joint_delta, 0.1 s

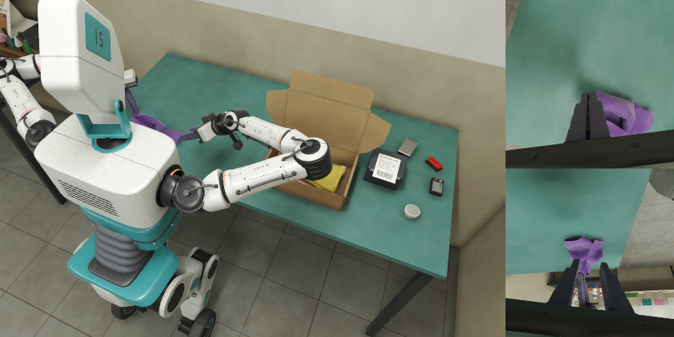R joints 121 56 -122 132 -54 27 -23, 356 -24 131, 8 78 -62, -97 21 15, 36. L joints 115 66 -110 114 102 -78 -100, 429 278 76, 10 -15 -98, 56 -81 18, 3. Torso joints 258. Base. Camera -360 -579 1018, 58 25 -77, 40 -91 1

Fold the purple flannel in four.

R581415435515419447706500 L500500500500500500500501 B500500500
